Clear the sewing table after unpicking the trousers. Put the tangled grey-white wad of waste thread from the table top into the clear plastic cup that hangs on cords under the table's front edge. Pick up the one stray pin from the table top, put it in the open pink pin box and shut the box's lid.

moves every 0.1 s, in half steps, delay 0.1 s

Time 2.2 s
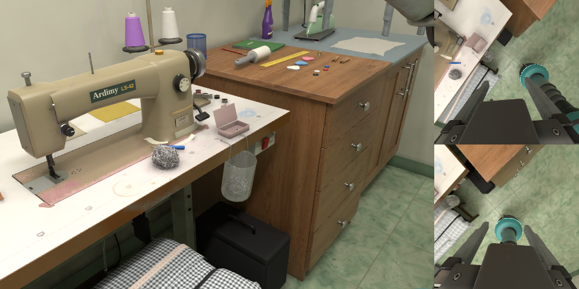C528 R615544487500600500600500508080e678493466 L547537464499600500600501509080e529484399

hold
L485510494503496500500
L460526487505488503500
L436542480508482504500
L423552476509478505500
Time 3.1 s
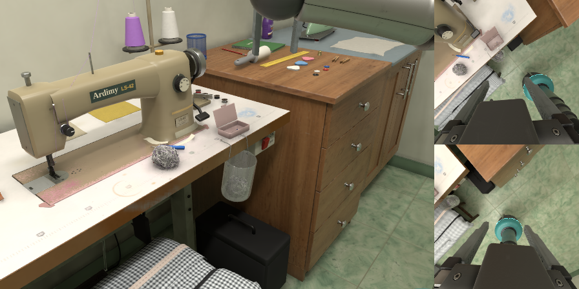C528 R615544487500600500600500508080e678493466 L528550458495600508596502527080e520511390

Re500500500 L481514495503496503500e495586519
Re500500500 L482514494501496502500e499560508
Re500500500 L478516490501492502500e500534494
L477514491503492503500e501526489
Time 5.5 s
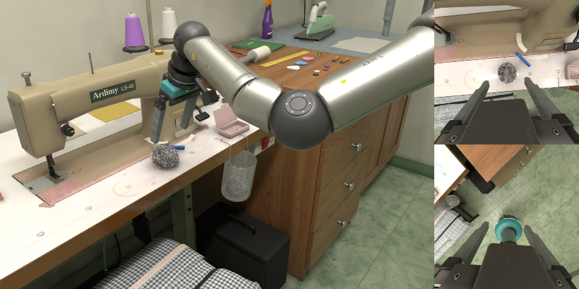C528 R615544487500600500600500508080e678493466 L468591439471593524565500576080e528551374

L486560514
L486558517500500500496
L486550514
L489534509
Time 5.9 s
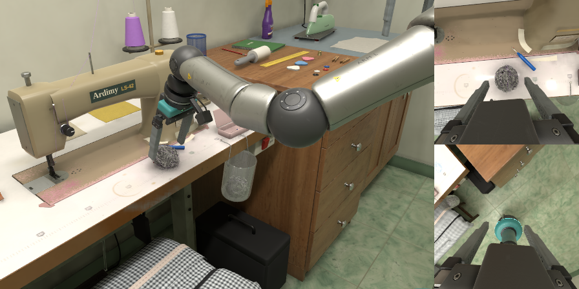C528 R615544487500600500600500508080e678493466 L465603442471593524564500576076e528552378

L495516504
hold
hold
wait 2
L500500500500500500460
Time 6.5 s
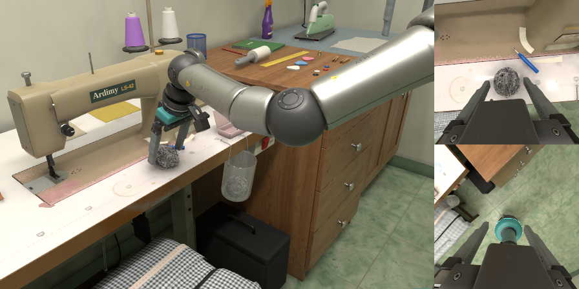C528 R615544487500600500600500508080e678493466 L464605442471593524565500576076e528553379

L500500500500500500460
L500500500500500500460
L500500500500500500461
hold
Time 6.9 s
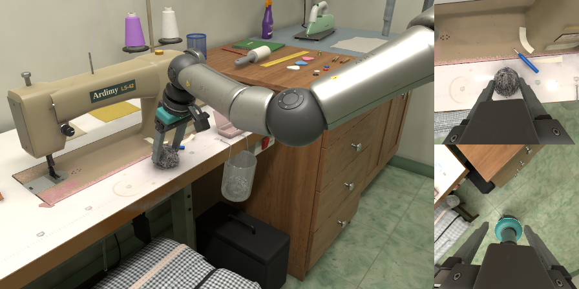C528 R615544487500600500600500508080e678493466 L464605442471593524565500576049e528553379

hold
hold
hold
L504490502
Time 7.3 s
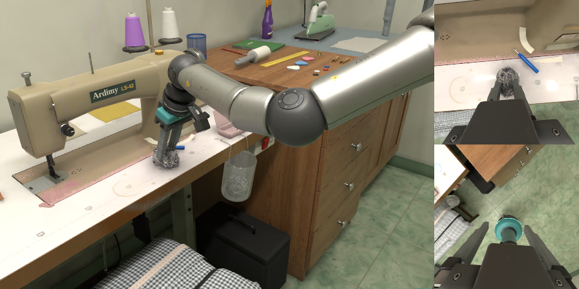C528 R615544487500600500600500508080e678493466 L464605442471593524565500576024e528553379

L514464501
L529444507
L552442522
L569456539
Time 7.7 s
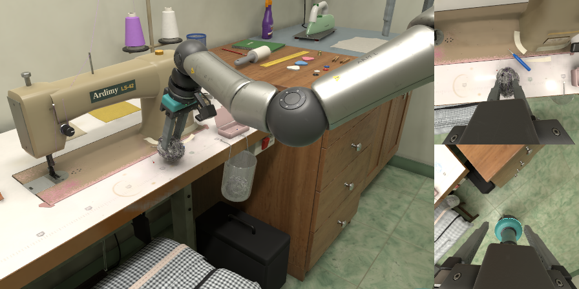C528 R615544487501600500600499508080e678493466 L469597444471593524565500576024e528552377

L581478550
L586494556500502500500e496496511
L587500557
L591504552
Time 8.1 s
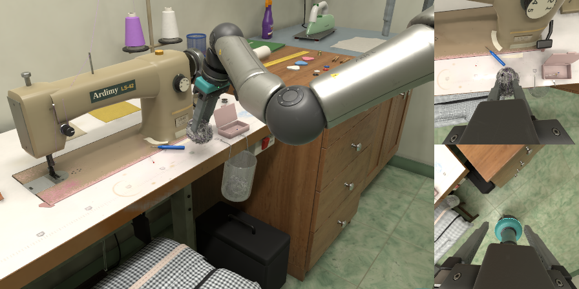C528 R615544487501600500600499508080e677493466 L490593457471593524565501576024e527551379

L595514538
L594524528
L589538519
L574548513e507516505
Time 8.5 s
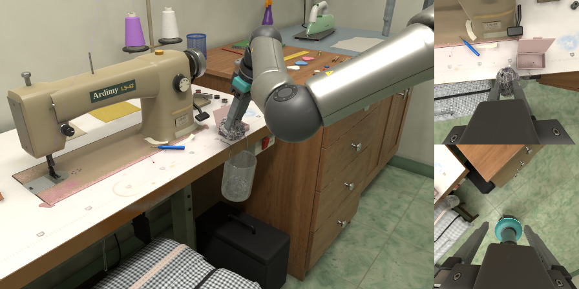C528 R615544487501600500600499508080e678493466 L510598463471593524565500576024e528554382

L549552508
L524544506
L508526504
hold
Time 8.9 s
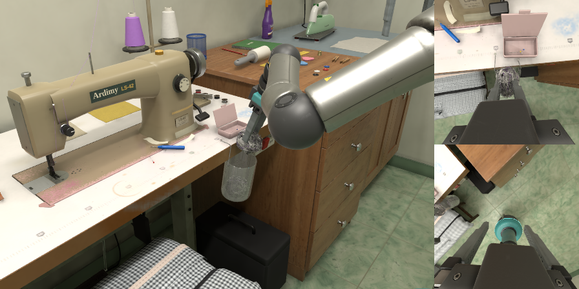C528 R615544487501600500600499508080e678493466 L517607464472593524565500576024e529557383

hold
L498522504
L495544509
L492554515
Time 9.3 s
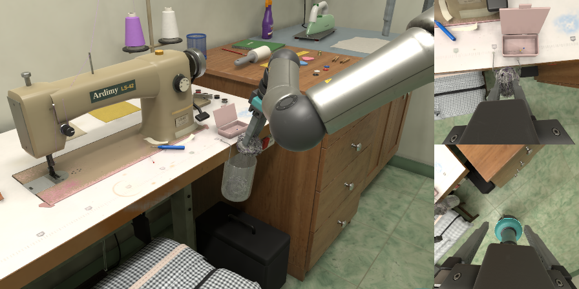C528 R615544487500600500600500508080e678493466 L517612465472593524565500576024e530558384

L490554513
L492550512
L491542511
L492536509
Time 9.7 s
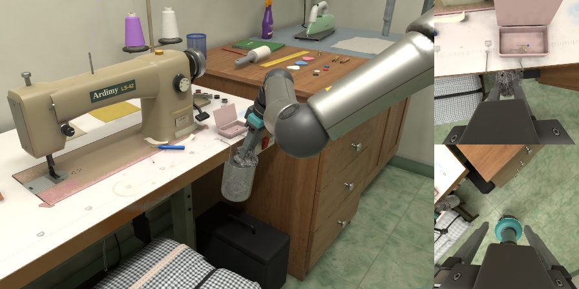C528 R615544487500600500600500508080e678493466 L515622468472593524565500576024e532562386

L494528508500500500525
L497516505
L498504501
hold
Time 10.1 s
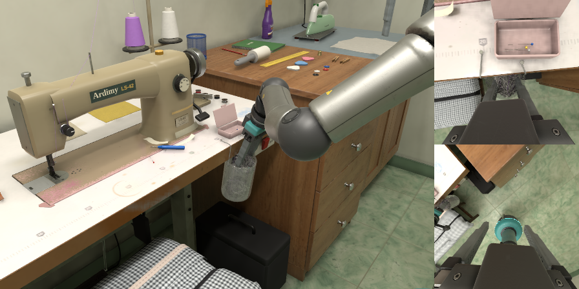C528 R615544487500600500600500508080e678493466 L513627469472593524565500576046e534565388

hold
hold
hold
hold
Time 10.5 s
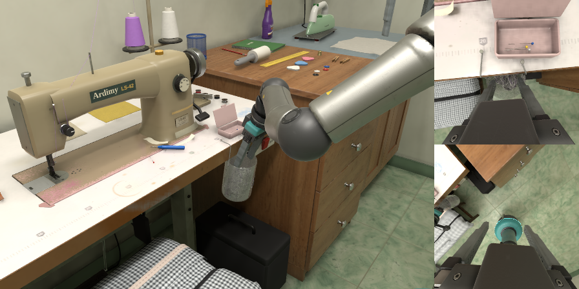C528 R615544487500600500600500508080e678493466 L513627469472593524565500576049e534564388

hold
hold
L506472492500502500475
L507444481
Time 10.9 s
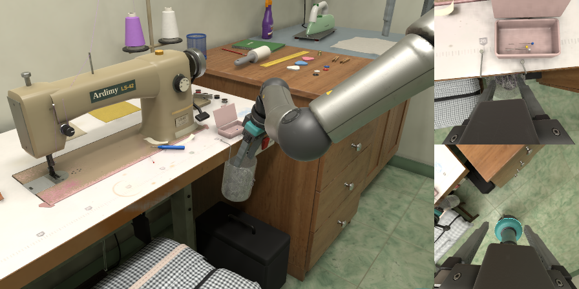C528 R615544488501600500600499508080e678493466 L514625468472593524566500575044e533563387

L493428467501504502500
L475424455503508503500
L454430452505512503500
L437442453505514503500
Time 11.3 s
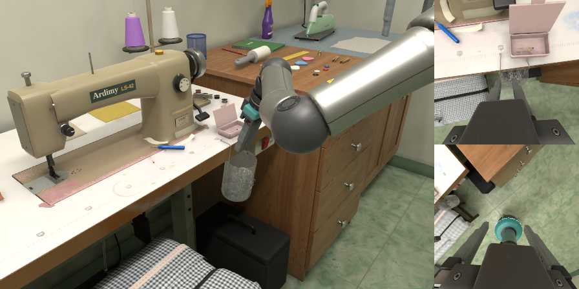C528 R615544487500600500600500508080e677493466 L509608460472592528570499571024e529554376

L420462460503514503500
L407480471503512503500
L400494477504510505500
L398500478504512505500
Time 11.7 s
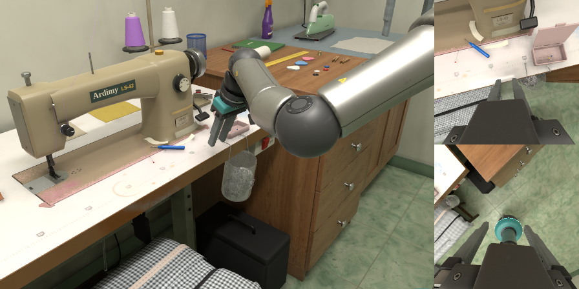C528 R615544487500600500600500508080e678493466 L490603453473590534577499564024e530552370

L400500480504512505500
L401500482504512505500
L404500482504512505500
L409500482504510505500
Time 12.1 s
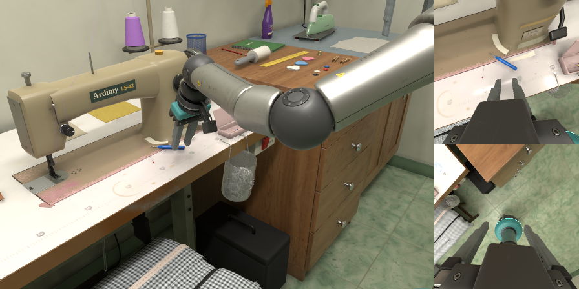C528 R615544487500600500600500508080e678493466 L468603448474588539582499557024e527549374

L426502487503508503500
L444502490501508502500
L468500493
hold
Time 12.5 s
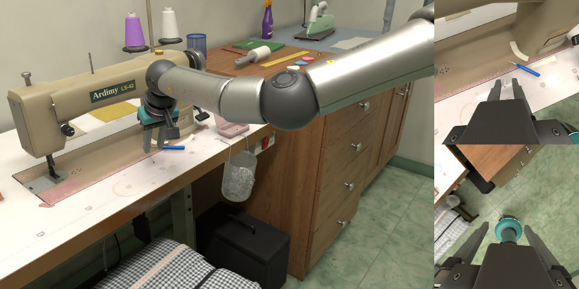C528 R615544488500600500600500508080e678493466 L455603446475588541585499552024e524546381

hold
hold
L495516509
L490532516
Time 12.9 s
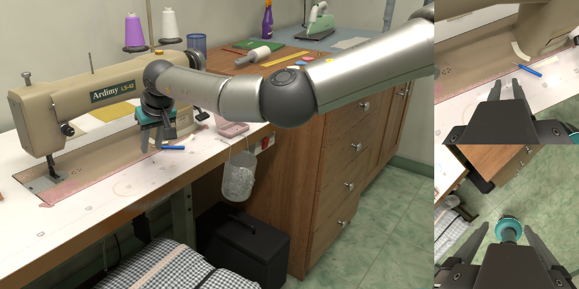C528 R615544487500600500600500508080e678493466 L455604446475588541585500553024e524546382

L490534513501500502500
L495530507
L500524503
L500518503
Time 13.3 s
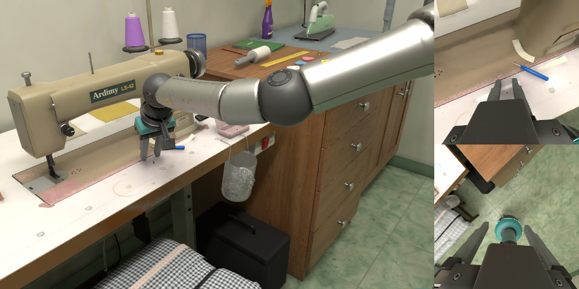C528 R615544487500600500600500508080e678493466 L453610448474587541585500553024e525548387

hold
hold
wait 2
L501514502500500497476
hold
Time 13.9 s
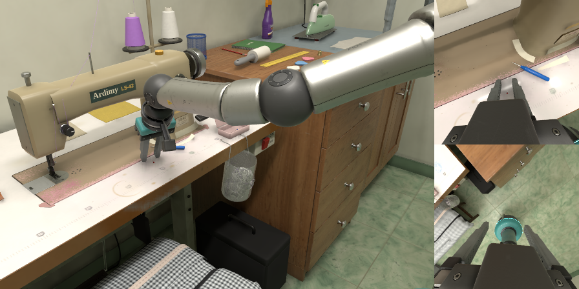C528 R615544487500600500600500508080e678493466 L453610448474587541585501553024e525548387

L503514503
hold
hold
hold
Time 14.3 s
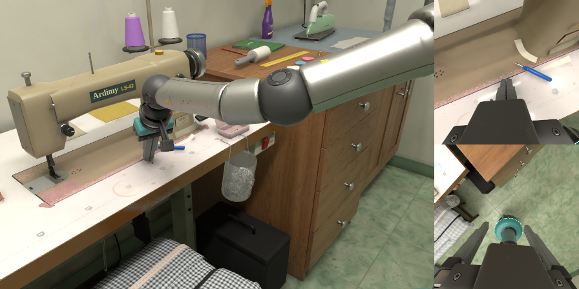C528 R615544487500600500600500508080e678493466 L453610448473587541585501553000e525548388

L510502502
L521480509499502498500e496486477
L535458520499506498500
L551448533500508500500
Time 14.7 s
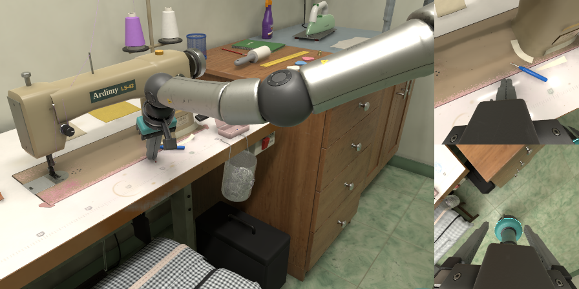C528 R615544488501600500600499508080e678493466 L455609449474587541585500552000e524547385

L566462544500510500500
L579480554499514498500
L589490559499516498500
L591492562500514500500
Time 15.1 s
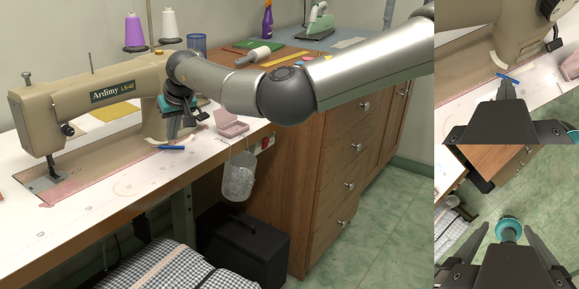C528 R615544487501600500600499508080e677493466 L471601461479588543590500544000e524545381

L590492563500514500500
L588492562500516500500e490480522
L587494560499516498500e489476527
L586494558499516498500e491482536
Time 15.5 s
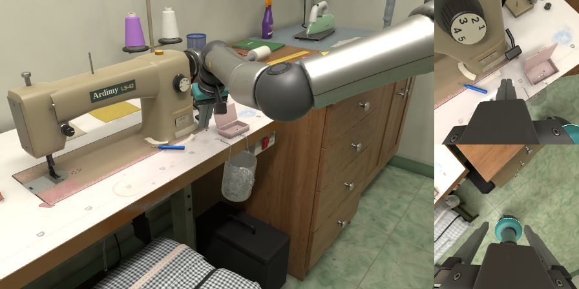C528 R615544487501600500600499508080e678493466 L491599475484588545594501534000e523542385

L576492553500514500500e494488534
L562494542502510499500e499500530
L539498527502506499500e501506520
L517500511500504500500
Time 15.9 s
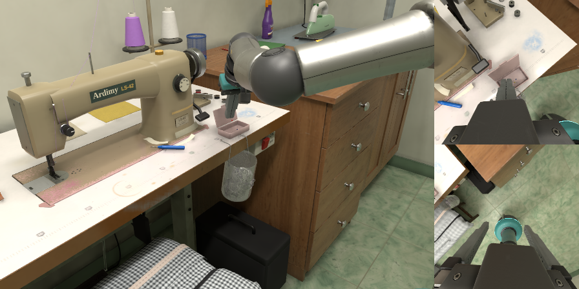C528 R615544487501600500600499508080e678493466 L506598485488588546597500526000e522541391

hold
hold
hold
hold
L501518504
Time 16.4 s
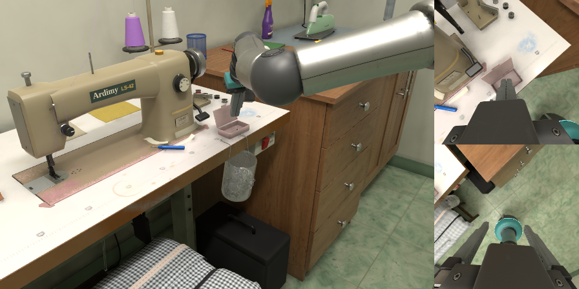C528 R615544487500600500600500508080e678494466 L508598486488588546597500524000e522541392

L504534507
L504536507
L500530506
L498524504
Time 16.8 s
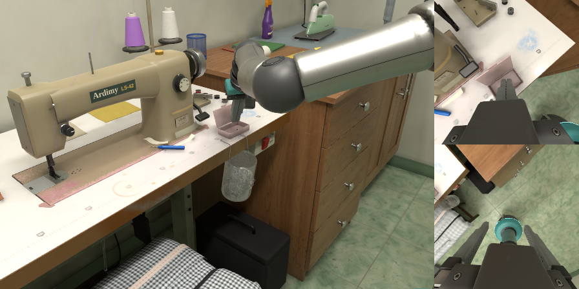C528 R615544487500600500600500508080e677494466 L508605487488588545597500524000e524546394

L498522501
L498512501
L500504500500500500513
hold
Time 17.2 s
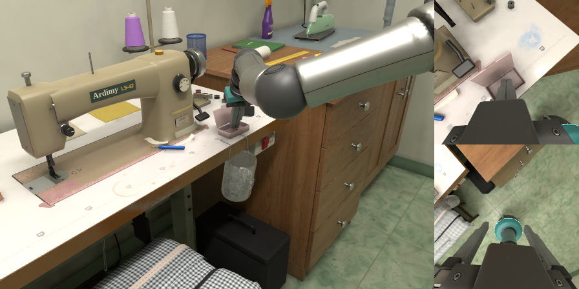C528 R615544487500600500600500508080e678494466 L508608487488588545597500524000e524548394

L500500500
hold
L500496500
L499476498499494498500
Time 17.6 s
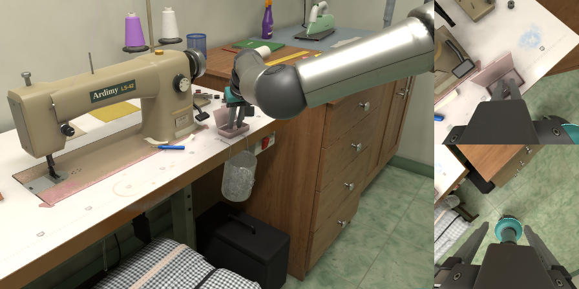C528 R615544487500600500600500508080e678494466 L508608487488588545597500524013e524548394

L497454500495486497500
L497450500492478496500
L496456498491470495500
L496458498491466495500
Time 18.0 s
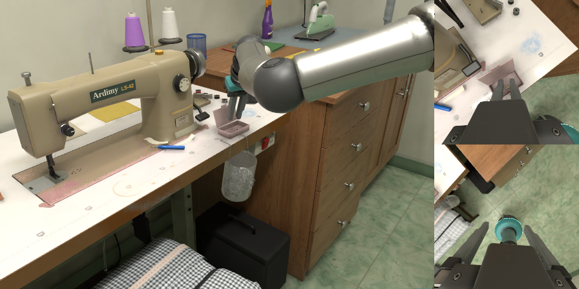C528 R615544487500600500600500508080e677494466 L507601487486590541594500534013e524545396

L497460500488468495500
L499466498489472496500
L499476498492478496500
L499486498
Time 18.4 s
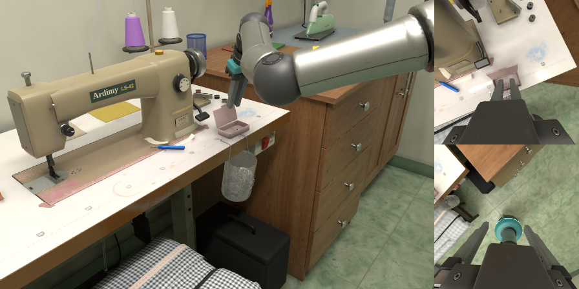C528 R615544488501600500600499508080e677494466 L507591487480594529582500557013e525545404

hold
hold
L481500521500500500487
L459502542
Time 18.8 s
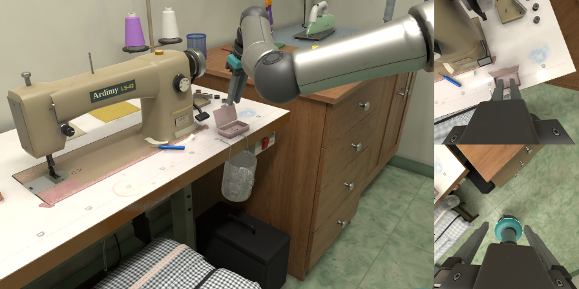C528 R615544487500600500600499508080e678494466 L506590487480594527580500559013e525546407

L453512550
L456520545
L478528524
L502530499501500502500
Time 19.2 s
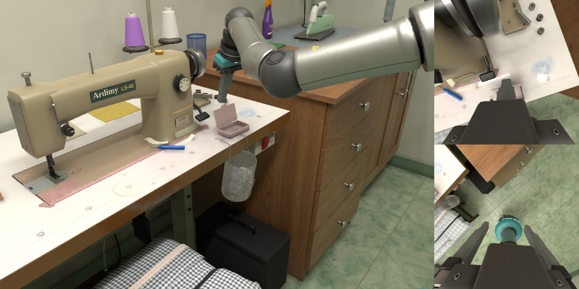C528 R615544487500600500600500508080e678494466 L496594496480594527580500560000e530547418

L519518482
L525500474
L530496467
L533502465
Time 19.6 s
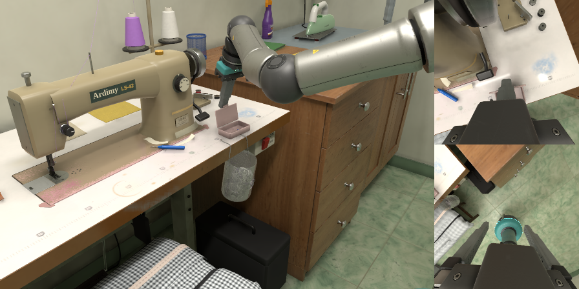C528 R615544488500600500600500508080e677494466 L501596492479594528580500560000e527549410

L533514465
L531526469
L525536474
L517540483
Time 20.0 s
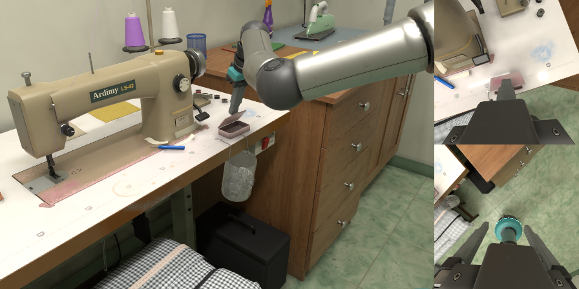C528 R615544487500600500600500508080e677494466 L508600485479594528580500560000e525549401

L508538491
L505530496
L503526497
L502530499
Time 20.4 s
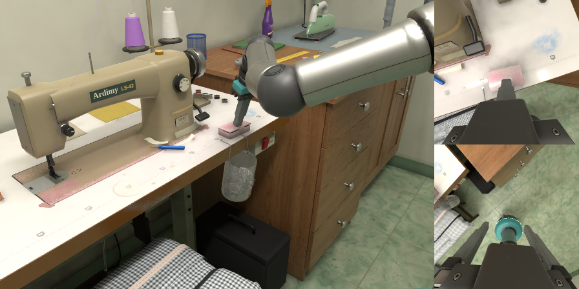C528 R615544487500600500600500508080e678494466 L510606483479594528580500560000e526550400

L502528499
hold
hold
L503496497
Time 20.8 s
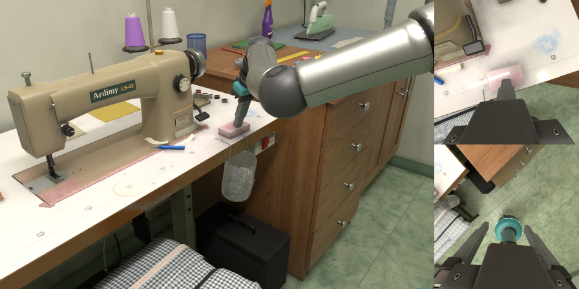C528 R615544487500600500600500508080e678494466 L509606484479593529580500560000e526550400

L505464493496500498540
L514430483500500500540
L530416467500500500540
L542430454500500500540
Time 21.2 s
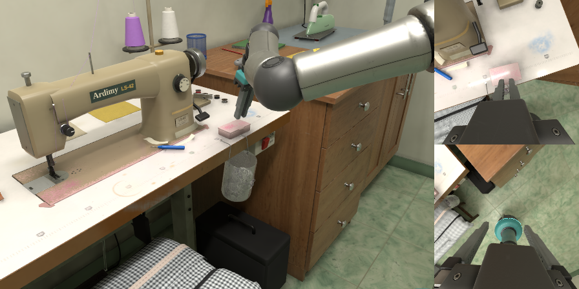C528 R615544487500600500600500508080e677494466 L512596481479594528580500560015e524546398

L548444449500498500540e484448453
L550456450499500498540e496484464
L542468457499500498540
L525482471499500498534
